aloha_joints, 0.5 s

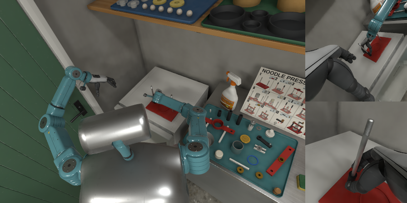R joints 69 17 -76 68 26 -55 98, 669 -66 5, 23 41 -88, 89 -45 2, 38, tips 15 20 124, 24 73 126, 6 74 125. L joints 94 42 -60 81 97 -84 -20, 552 198 271, 0 0 -100, -50 86 0, 96, tips 15 12 123, 21 -106 124, 4 -106 125. Torso joints 341. Base. Camera -199 -162 986, 65 8 -76, -5 -99 -15
[1.636, 0.725, -1.039, 1.407, 1.692, -1.461, -0.350, 1.00, 0.015, 0.012, 0.123, 0.021, -0.106, 0.124, 0.004, -0.106, 0.125, 1.200, 0.296, -1.319, 1.187, 0.458, -0.968, 1.717, 0.40, 0.015, 0.020, 0.124, 0.024, 0.073, 0.126, 0.006, 0.074, 0.125, 0.341, 0.000, 0.000, 0.000]

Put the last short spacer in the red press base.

[1.637, 0.724, -1.039, 1.407, 1.691, -1.461, -0.349, 1.00, 0.015, 0.012, 0.123, 0.021, -0.106, 0.124, 0.004, -0.106, 0.125, 1.350, 0.372, -1.270, 1.367, 0.605, -1.165, 1.664, 0.39, 0.016, 0.020, 0.124, 0.024, 0.073, 0.126, 0.006, 0.073, 0.125, 0.341, 0.000, 0.000, 0.000]
